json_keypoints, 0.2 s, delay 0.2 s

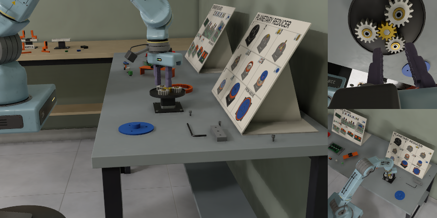R 548 -127 85, 1 0 -100, 66 -75 1, 32. Camera 469 -1267 349, 8 95 -29, 100 -9 -2
{"arm": {"points": [547.1, -126.6, 205.3, 531.1, -107.3, 85.1, 565.3, -146.3, 85.5]}}

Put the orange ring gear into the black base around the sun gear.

{"arm": {"points": [563.1, -65.0, 207.8, 554.2, -48.6, 87.6, 574.4, -82.3, 87.9]}}
